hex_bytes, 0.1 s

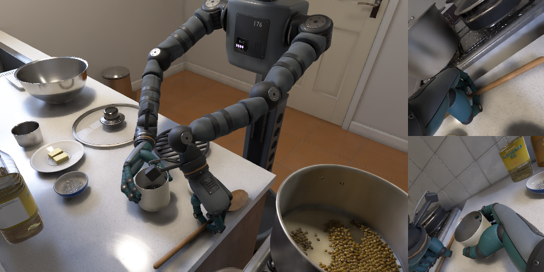R -117 516 487, 63 27 -73, -76 0 -65, 74, tips 16 3 125, 21 91 126, 4 92 126, -13 93 122, -27 89 109. L 20 570 406, -3 100 -6, -74 2 67, 0, tips 17 -36 105, 19 -55 107, 6 -44 65, -10 -41 58, -21 -41 53. Camera 1418, 1 59 80, 100 -2 0

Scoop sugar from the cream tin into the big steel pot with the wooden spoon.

83F7F57E38178057E262E8008008008008008008008008008008008008008008008268337697E0801836FFF800800800800800800800800800800800800800800800
